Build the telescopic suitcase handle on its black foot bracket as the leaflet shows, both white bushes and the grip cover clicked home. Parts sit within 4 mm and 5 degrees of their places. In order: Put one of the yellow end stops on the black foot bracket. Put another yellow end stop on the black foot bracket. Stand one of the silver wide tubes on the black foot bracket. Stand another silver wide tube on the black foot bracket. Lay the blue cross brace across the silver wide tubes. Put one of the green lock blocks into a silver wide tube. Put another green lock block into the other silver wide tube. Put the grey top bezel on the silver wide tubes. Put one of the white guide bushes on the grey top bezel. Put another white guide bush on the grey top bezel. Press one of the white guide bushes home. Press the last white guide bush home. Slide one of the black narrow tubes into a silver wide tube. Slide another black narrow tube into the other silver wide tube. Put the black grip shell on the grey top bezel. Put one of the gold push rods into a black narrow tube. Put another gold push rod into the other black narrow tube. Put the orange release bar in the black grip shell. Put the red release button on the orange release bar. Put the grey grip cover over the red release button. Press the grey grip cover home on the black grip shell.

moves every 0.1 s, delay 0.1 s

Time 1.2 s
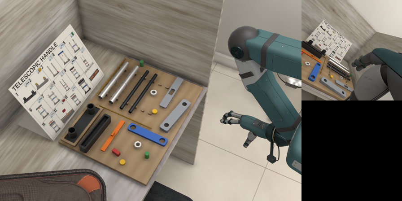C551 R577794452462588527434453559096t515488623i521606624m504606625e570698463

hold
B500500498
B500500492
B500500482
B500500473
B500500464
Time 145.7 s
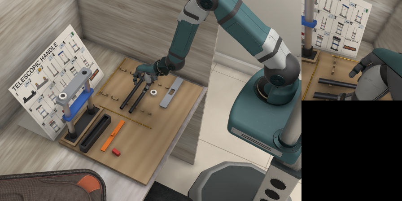C551 R494826531474594480437499577025t515520624i515574625m506544575e550692510

R534536533498514503500
R532533531498513503500
R527528527498512502500
R520520519499509502500
R513513513500505501500
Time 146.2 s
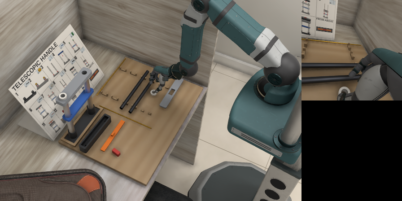C551 R509843546465592483456500590025t515520624i515574625m506544575e548707525

R507506507
R503502503500501500500
hold
hold
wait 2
R499503499
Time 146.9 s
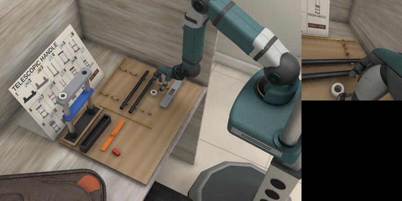C551 R511845548464592484459499591025t515520624i515574625m506544575e549710528

R497508498
R495512498500500501500
R494514497499500501500
R495513498
R496511498
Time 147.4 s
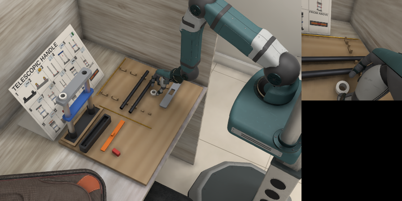C551 R509850547463591483459500591025t515520624i515574625m506544575e547715528

R497507499
R498505499
R499502499500500500500
hold
R500500500t500504500i500497500
hold
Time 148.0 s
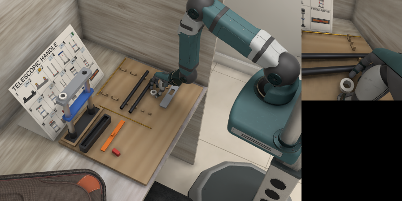C551 R508853546463591483459500591025t515520624i515574625m506544575e545718528

Rt500504500i500497500
Rt500503500i500497500
Rt500503500i500497500
Rt500503500i500497500
Rt500503500i500497500
Rt500503500i500497500
Rt499503500i499497500
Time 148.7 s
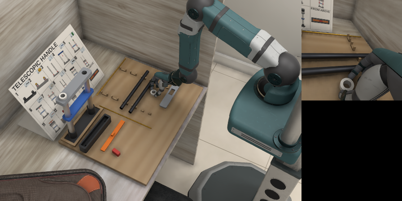C551 R508853547463591483459500591015t516526624i516569625m506544575e545718528

Rt499498500i499497500
Rt500502500i500498500
Rt501507498i501494498m500500497
Rt501513497i502490497
Ri502489497m500500497
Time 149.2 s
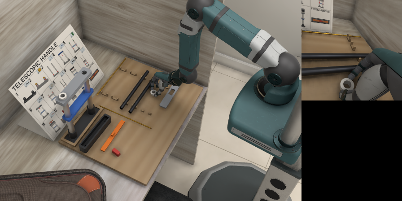C551 R508853547463591483459500591013t515527624i515566625m506544574e545718528

Rt501512497m500500497
Ri501489497m500500497
Rm500500497
Rm500500497
hold
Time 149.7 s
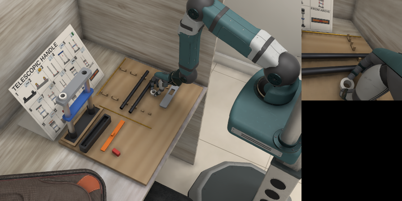C551 R508853547463591483459500591011t515529624i516566625m506544569e545718528

R500499500m500500497
R500497500
R499493500m500500497
R496486498500499500500
R491478496500498500500
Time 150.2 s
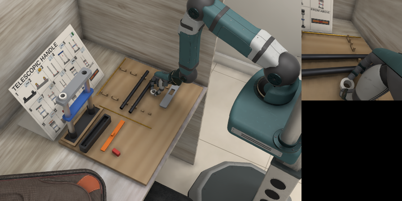C551 R508852547463591483459500591011t515529624i515566625m506544565e545717528

R483470493501496499500m500501498
R476464491501494499500
R470461488501492499500
R466460486501492499500
R464459486501492499500
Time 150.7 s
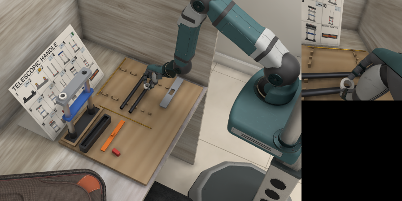C551 R498836543465592481451499587012t515529624i515566625m506545562e547703521

R464459486500492499500
R464458486500493499500
R465457486500494499500
R466457486499495499500
R466457486499496500500
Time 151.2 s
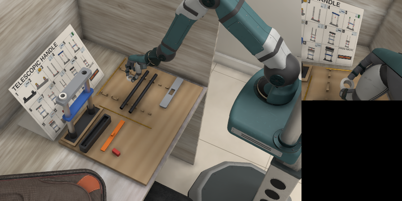C551 R481815537469593478440500580012t515529624i515566625m506545562e552689509

R467457487498497500500
R467457487498497500500
R467457487498497500500
R467457487499497500500
R466462487499497499500
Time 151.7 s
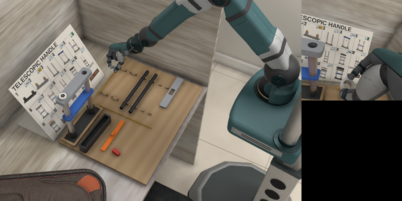C551 R464793530472592473436502577012t515529624i515566625m506545562e556681501

R466470487499496499500
R466484487499496498500
R469495488499496498500
R477503491499497498500
R485505494500498499500
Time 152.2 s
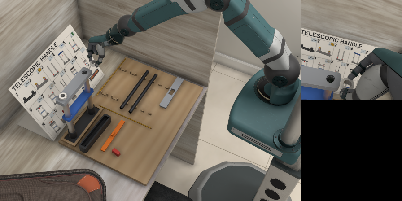C551 R447781524476592470431506572012t515529624i515566625m506545562e552684498

R493504497
R498501498500499500500
R500500499
hold
R499500500
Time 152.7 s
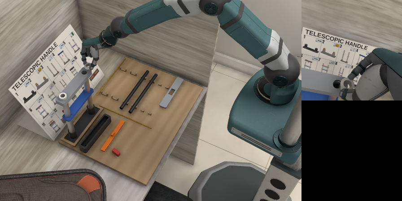C551 R443782522478593470429507571012t515529624i515566625m506545562e549687498

R496502498499500498500
R492505495498499495500
R489507493498499493500
R489507493498499494500
R492505496499499496500
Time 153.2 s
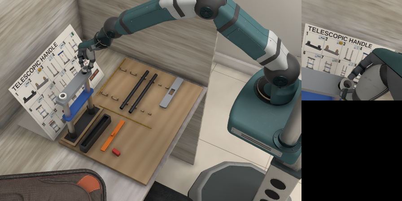C551 R441784520484593467429512570012t515529624i515566625m506545562e546690498

R496504499
R498503501500500501500
R500503501501500504500
R502502500502501508500
R504501499502501511500
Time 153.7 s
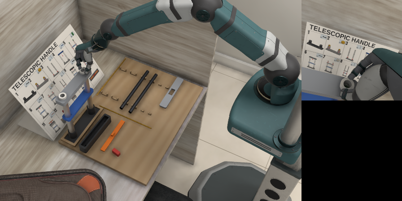C551 R438786519484593467429512569012t515529624i515566625m506545562e544693498

R504501499502501511500
R503501499502500508500
R502501500501500505500
hold
hold
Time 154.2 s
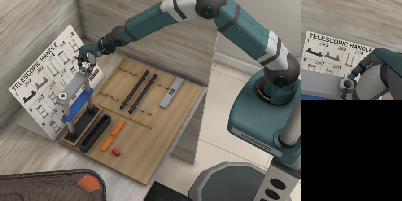C551 R439787519471591470429500570012t515529624i515566625m506545562e547689497

hold
Rt501506499i501495499
Rt499500500i500499500
Rt500498500i500502500
Rt500496500i500504500
Rt500492500i500508500m500499503
R500500500t500492500i500508500m500498507
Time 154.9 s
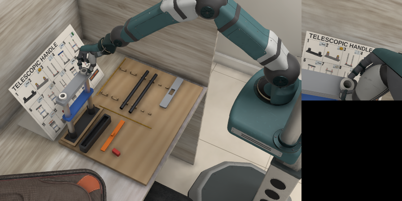C551 R439787519471591470429500570016t515526624i515569625m506545562e547689497

Rm500499509
Ri500501500m500499507
R500498500m500501505
R500495500
R500491500m500501502
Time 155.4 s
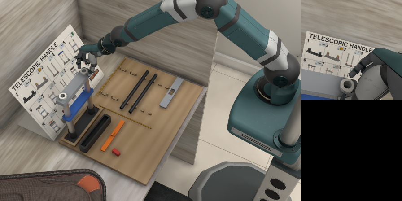C551 R439786519471591470429500570025t515519624i515575625m506543573e547689497

R500486500
R500484500
R500487500
R501493500
hold
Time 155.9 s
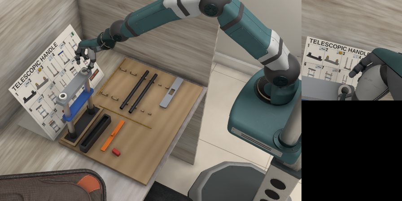C551 R439780519471591470429500570026t515519624i515575625m506544574e549687497

R500499500
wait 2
Ri500502501m500500501
Rt500493502i501509502m499500512
Rt500482502i503518502m498510532
Rt500474500i505526499m498538547
Rt500476497i505521497m498560538
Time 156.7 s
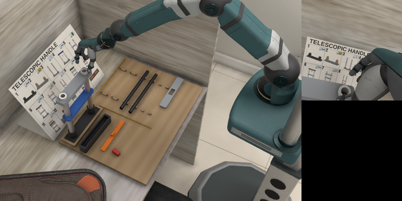C551 R439780519471591470429500570032t515515625i516580627m506543581e549686497

Ri503513497m500546519
Rm500527502
Rm500512500
Rm500508500
hold
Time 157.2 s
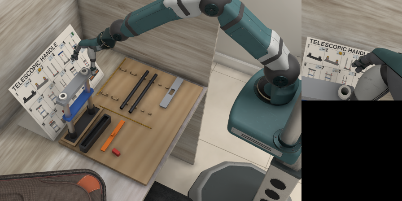C551 R439780519471591470429500570096t515488623i521605624m504602625e549686497

R500500500501499499500t500505501i500495501m500496500
R500500500502497499500
R499500500505494497500t500509501i500493501m500495500
R499500499508490496500t500507501i500494500m500495500
R499501498509488495500t500506500m500495500
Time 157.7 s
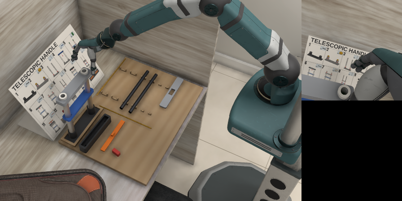C551 R439780519474592472426499567093t515493624i521600625m504602625e549687497

R499501498510487494500t500505500i500496500m500495500
R498500498511486494500t500504500i500495500m500495500
R498500498511485494500t500505500m500495500
R499501498510485494500t500505500i501495500m500495500
R499501498510485494500t500505500i501495500m500495500
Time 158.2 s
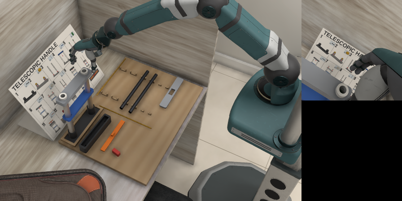C551 R439780519489598485412497547076t515502624i521592625m504594625e547688496

R499502498509486495500t500505500i500495500m500495500
R499503498508488495500t500504500i500495500m500495500
R499504498506491497500t500504500i500495500m500495500
R500504499503495498500t500504500i500495500m500495500
R500504500501498499500t500504500i500495500m500495500
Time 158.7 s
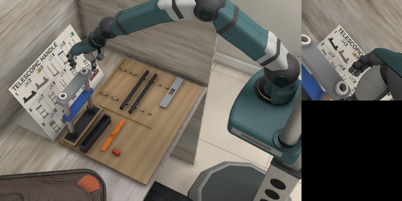C551 R439782518499600499403500526062t515508624i521584625m504587625e545691496

Rt500504500i500495500m500495500
Rt500504500i500495500m500495500
Rt500504500i500495500m500495500
Rt500504500i500495500m500495500
Rt500504500i500495500m500495500
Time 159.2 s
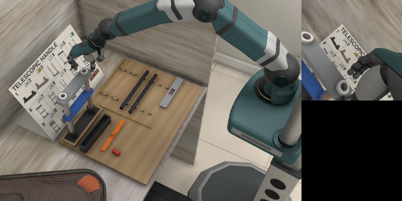C551 R439783518500600500403500524049t515514624i521577625m504579625e545691496

Rt500504500i500495500m500495500
Rt500504500i500495500m500495500
Rt500504500i500495500m500495500
Rt500504500i500495500m500495500
Rt500504500i500495500m500495500
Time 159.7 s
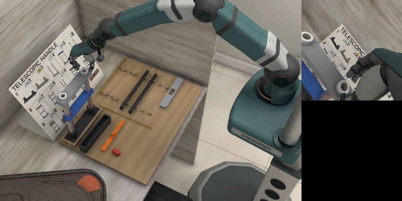C551 R439783518500600500403500524036t515520624i521569625m504571625e545691496

Rt500505500i500495500m500495500
Rt500505500i500495500m500495500
Rt500505500i500495500m500495500
Rt500505500i500494500m500495500
Rt500505500i500494500m500495500
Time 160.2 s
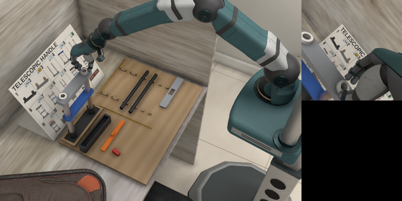C551 R439783518500600500403500524022t515526625i521562626m504564626e545691496

Rt500505500i500494500m500495500
Rt500505500i500494500m500494500
Rt500505500i500494500m500494500
Rt500505500m500494500
Rt500505500m500495500
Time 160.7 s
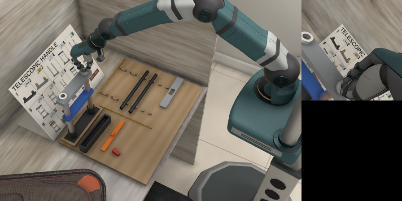C551 R439783518500600500403500524006t515533625i521553626m504556626e545691496

Rt500505500
R501502500t500506500
R501504500t500506500
R500505500t500508498i499495498m500497499
R499505500500500501500t501513495i499490496m500495498
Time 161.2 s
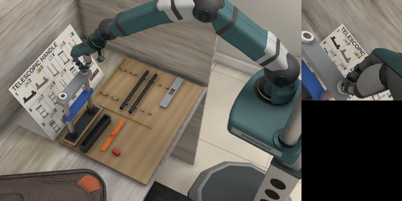C551 R439784518500600500403500524000t515540625i521551626m504551626e545691496

R500506500i499491496m500496498
R501508500t503522490i499484493m500493496
R500510500t504527486i498481490m501492495
R500512500t506532483i499478488m501491494
R501514501t507532482i500477487m501490494
